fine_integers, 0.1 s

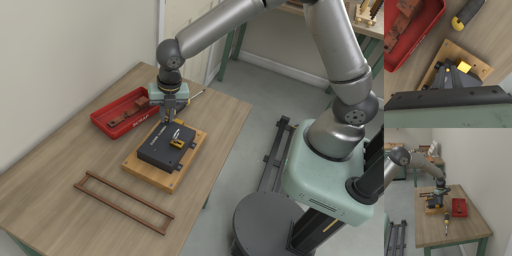R 534 216 79, 0 0 -100, -81 -58 0, 14. Camera 268 756 665, 22 -66 -72, -90 -43 12
53446,21590,7915,27962,-14313,-13,1378

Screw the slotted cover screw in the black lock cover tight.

53462,21602,7928,30497,-7522,-12,1378
